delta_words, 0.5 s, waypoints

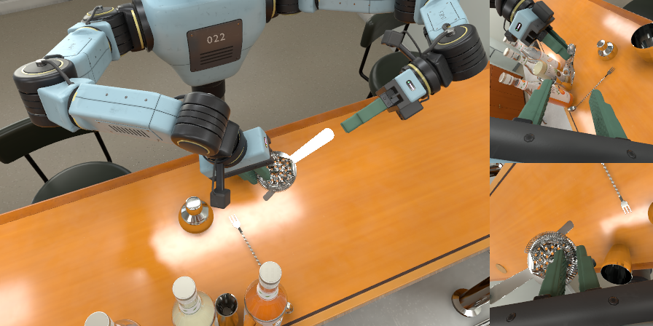R 30 596 389, 42 89 18, -90 43 -5, 15. L 189 522 449, -81 50 -32, 21 75 63, 50. Camera 1841, 1 82 57, 100 -1 0

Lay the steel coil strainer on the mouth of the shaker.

R right 0 close 15 L left 34 down 20 near 11 tipnear 1 ccw 1
